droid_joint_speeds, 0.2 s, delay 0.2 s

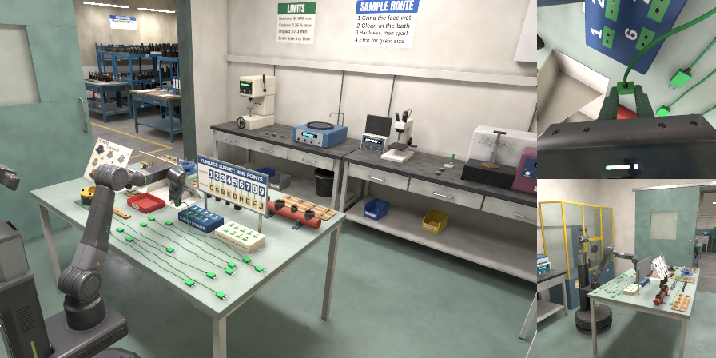R joints -17 37 58 19 64 74, 688 192 104, 27 39 -88, -83 -37 -42, 24. Torso joints 250. Base. Camera -378 -1280 948, 73 58 -36, 63 -77 4

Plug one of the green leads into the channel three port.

[-0.03, -0.07, 0.14, -0.46, -0.24, -0.69, 0.87, 0.000, 0.000, 0.000, 0.00]
